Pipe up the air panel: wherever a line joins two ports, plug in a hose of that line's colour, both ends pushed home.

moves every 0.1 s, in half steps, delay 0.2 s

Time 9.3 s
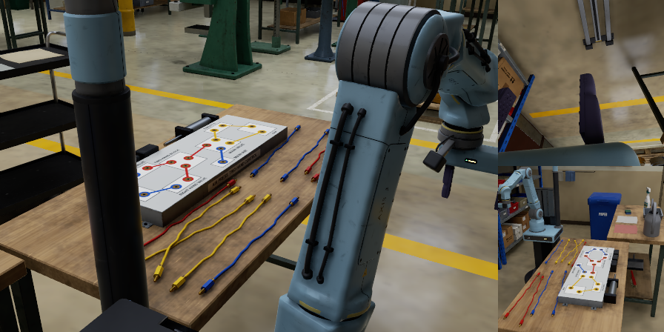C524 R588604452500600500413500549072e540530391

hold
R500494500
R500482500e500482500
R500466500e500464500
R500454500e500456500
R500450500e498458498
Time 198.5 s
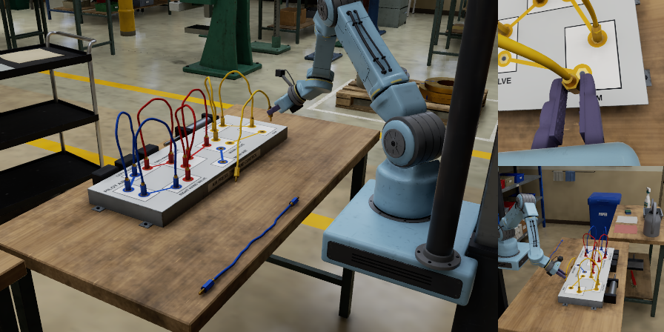C524 R518640671427559535544500590014e558546604

R486516502
R496506500
hold
hold
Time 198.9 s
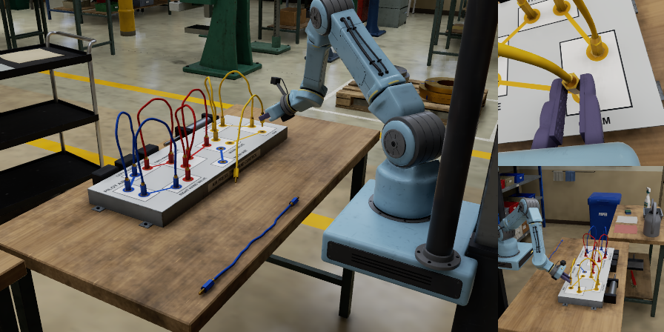C524 R512645673427554542550500587014e555551606

hold
hold
R500508500
R500516500
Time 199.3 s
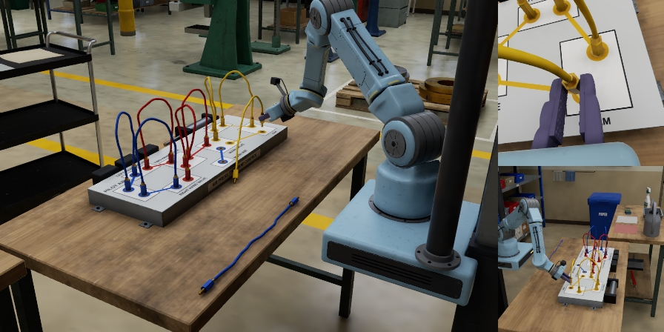C524 R513646673427554542550500587014e555552607

R500518500
R500514500
R500514500
R500516500
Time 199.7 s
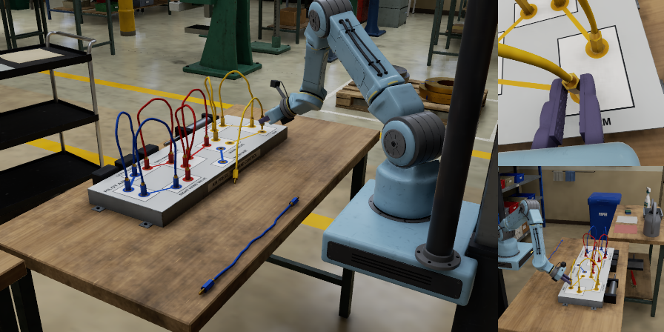C524 R512648673427554542550500587014e554553608

R500518500
R500518498
hold
hold
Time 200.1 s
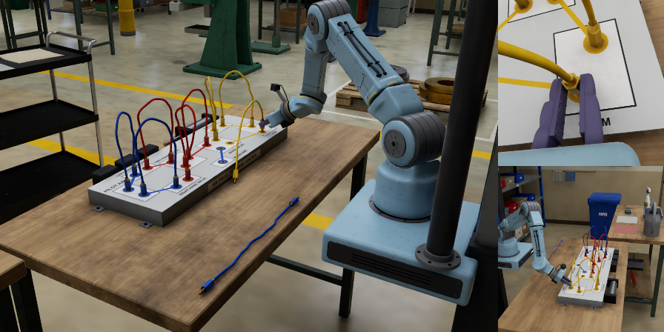C524 R513651673427554542550500587014e554556609

R498506498
hold
R498508498
R498518498
R498528498
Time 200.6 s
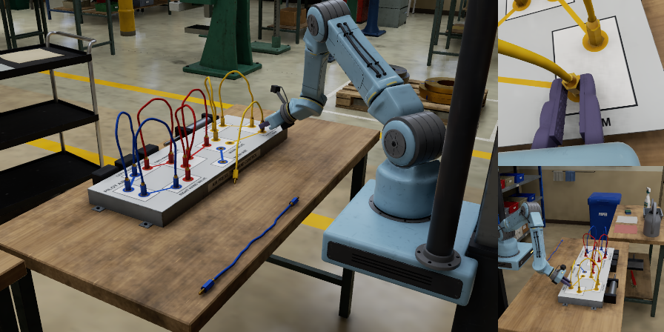C524 R513652673427553542550500587014e554556610

R498538498
R498544498
R498542498
R498540498
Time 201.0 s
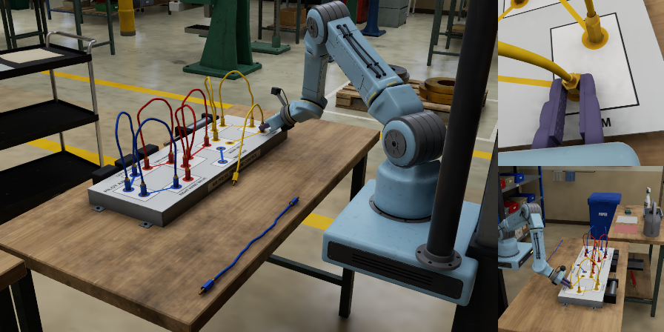C524 R513654673426552542550500587014e553558611

R498528498
R498514498
R498502498
R500494498
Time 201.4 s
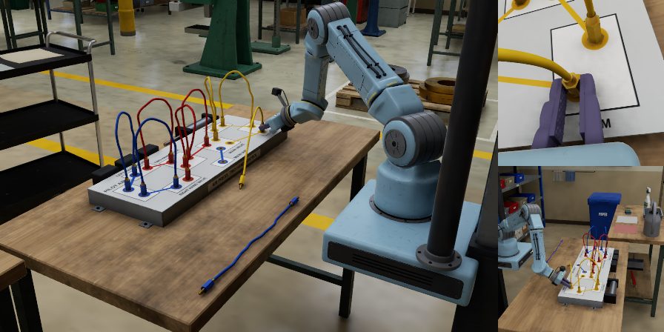C524 R513654673425551543550500587014e554559611

R500492498
hold
hold
hold
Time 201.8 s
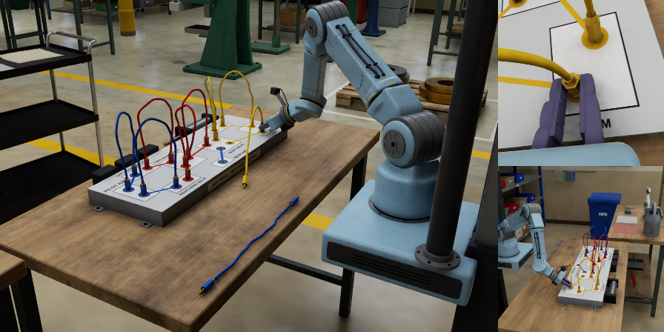C524 R513654673427554542550500587014e553558610

hold
hold
hold
hold
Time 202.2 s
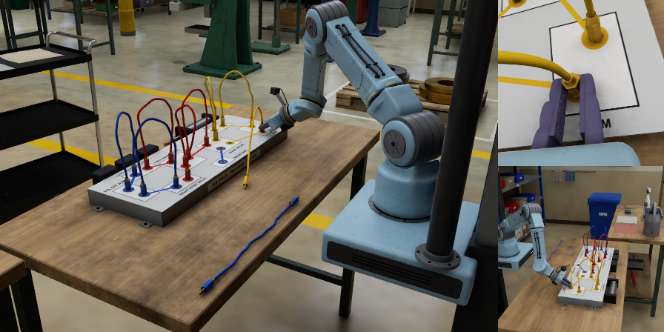C524 R513654673427554542550500587014e553558610

hold
hold
hold
hold
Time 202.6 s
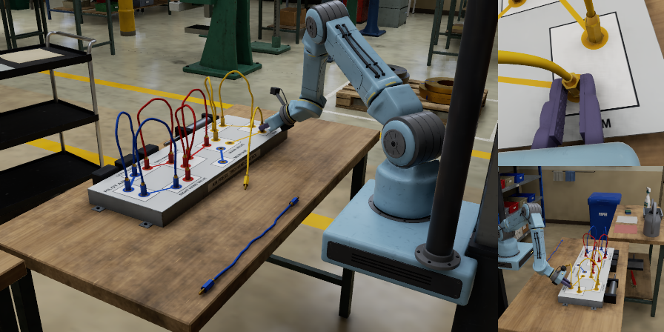C524 R513654673427554542550500587014e553558610

hold
hold
hold
hold
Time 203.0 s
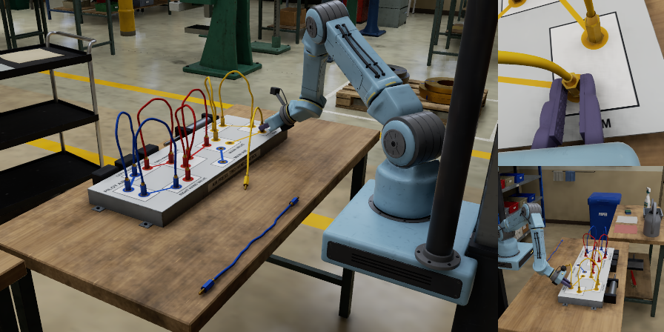C524 R513654673427554542550500587014e553558610

hold
hold
hold
hold
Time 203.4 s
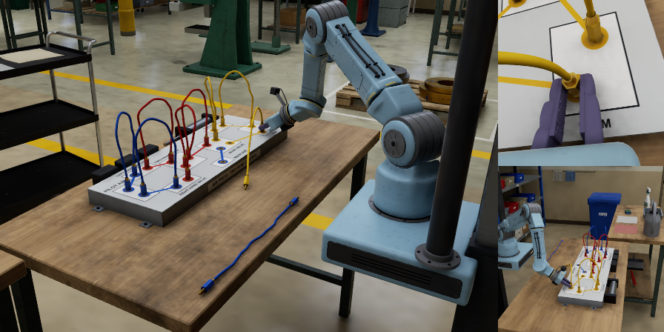C524 R513654673427554542550500587014e553558610

hold
hold
hold
R500492498500498500512
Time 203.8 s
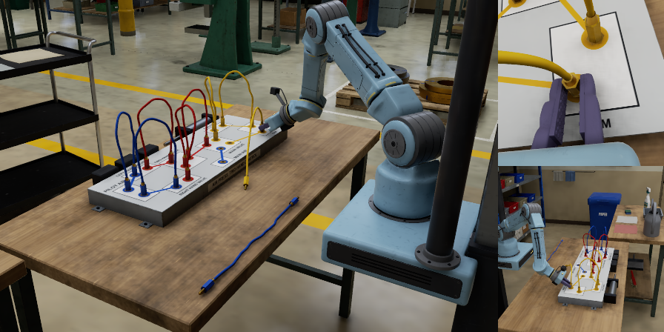C524 R513654673427554542550500587014e553558610

hold
hold
hold
R504492496
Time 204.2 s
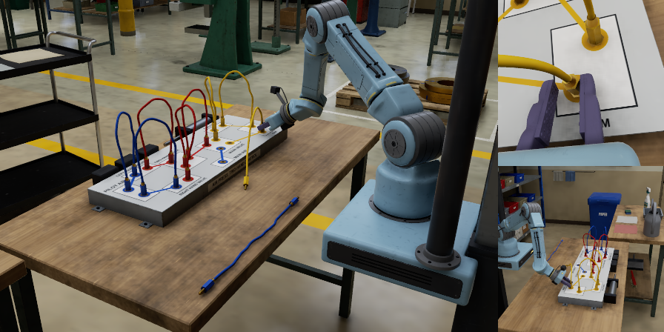C524 R513653673427554542549500587026e553557610

R516474492
R530456486498504498500
R548448478494516492500
R558452464490526486500
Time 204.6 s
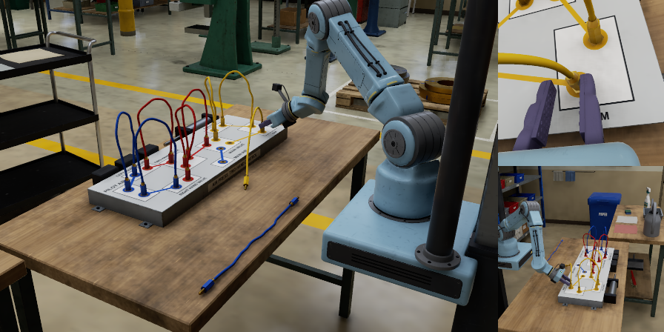C524 R515649672427554542549500587026e554555609

R556460448488530482500
R544472436486530482500
R518482424486532484500
R494492414486532484500
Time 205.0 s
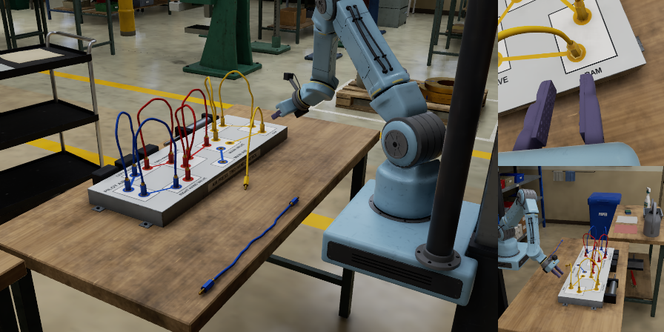C524 R527640662442564550565500576026e556540597

R478500410484532484500
R470504414482532486500
R464504414482532488500
R462506414482532488500
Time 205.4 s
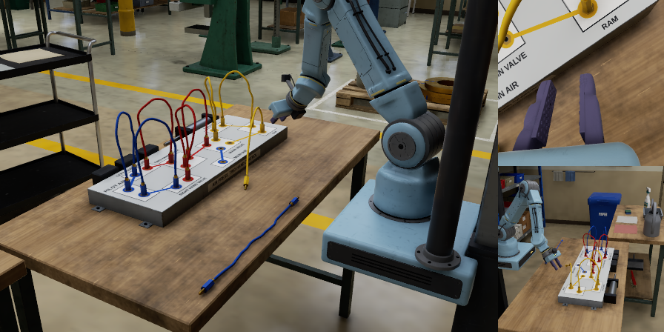C524 R524638641464577552583500556026e548530574

R462506414482530490500
R464506414480530492500
R464506416480532492500
R462508416480532494500
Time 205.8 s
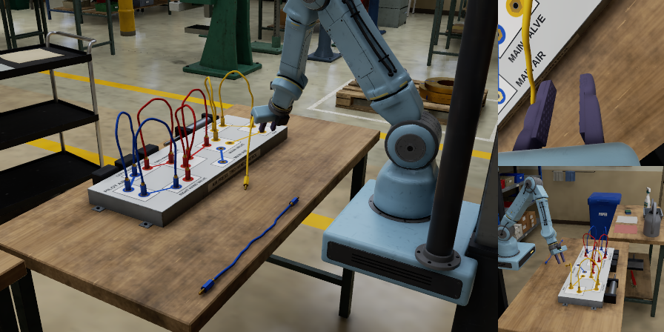C524 R517640625480585548593500538026e542528561

R462510414480530496500
R466512416480530496500e480506458
R466516422478530496500e478510468
R468520428478530498500
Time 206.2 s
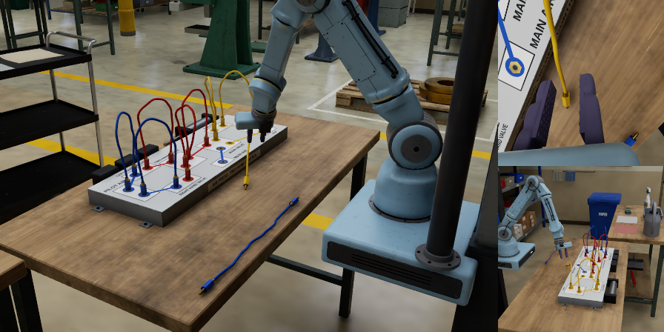C524 R508642604495593536599501512026e536528546

R476522444478530500500
R484520458482528502500
R490512480490516502500
hold
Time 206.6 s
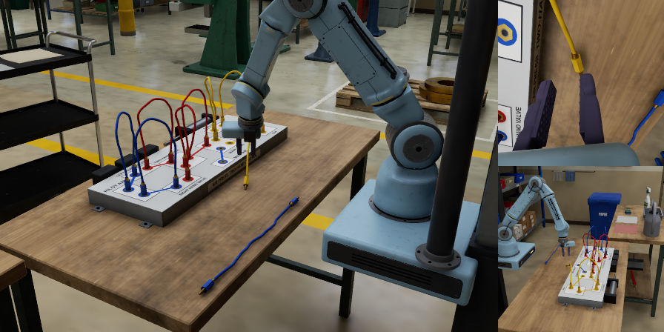C524 R503646592502597522600500492026e533530544

hold
hold
R504530502486498502500e494512542
R506560502472496502500
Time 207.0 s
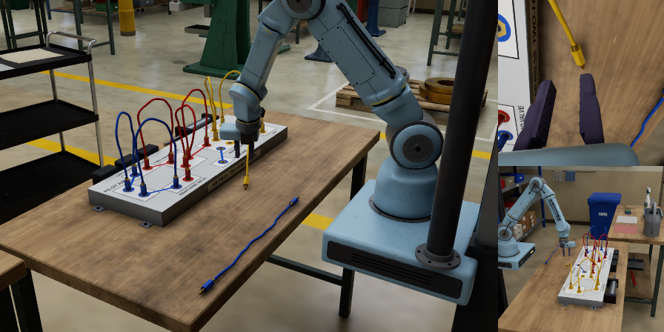C524 R502647590502598520599500487026e532531545

R506570506466496502500
R504560502466496504500
R504546500472496504500
R502536500478498502500
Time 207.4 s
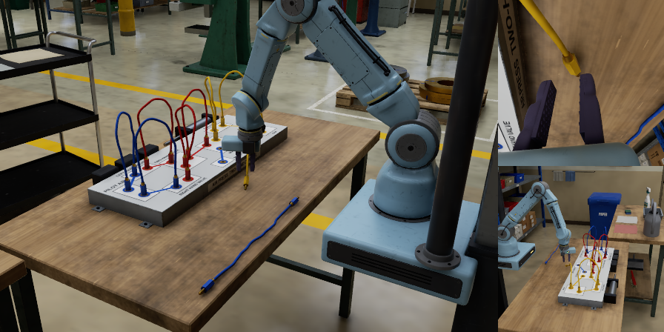C524 R503658591501600500599499490026e531536560

R500528498
R500520500496500502500
R502514498
R502510500500500500500
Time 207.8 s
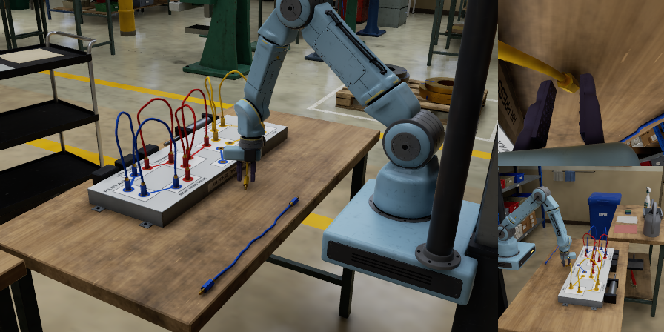C524 R503666591499599488600500492026e532542575

R500506498
hold
hold
R500500500500500500474
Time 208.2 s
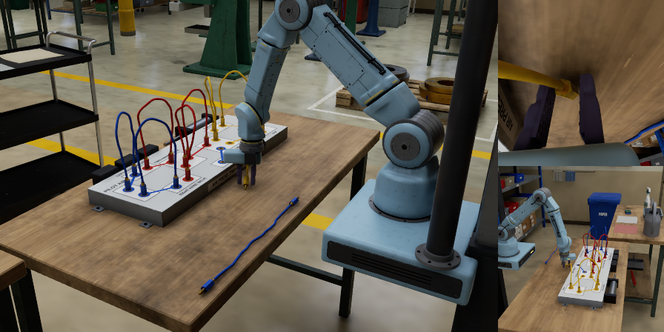C524 R503667591499599487600500492026e531544577

hold
hold
hold
hold
hold
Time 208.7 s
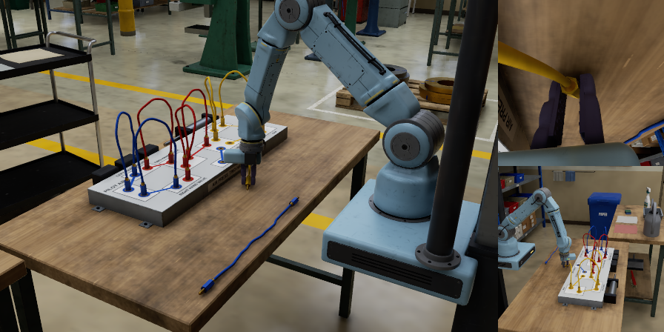C524 R503667591499599487600500492014e531544577

hold
hold
R500482502504496500500
R500464504510492500500
